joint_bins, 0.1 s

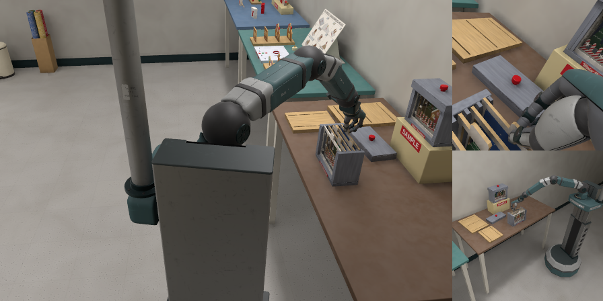R joints 34 73 58 10 27, 702 -404 174, 23 17 -96, 56 -83 -2, 0, tips 18 39 125, 19 53 123, 3 48 119. Torso joints 880. Base. Camera -751 -120 974, 83 12 -54, 15 -99 0

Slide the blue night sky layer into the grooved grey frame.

128 128 128 128 128 0 128 128 128 128 128 128 128 128 128 128 128 128 128
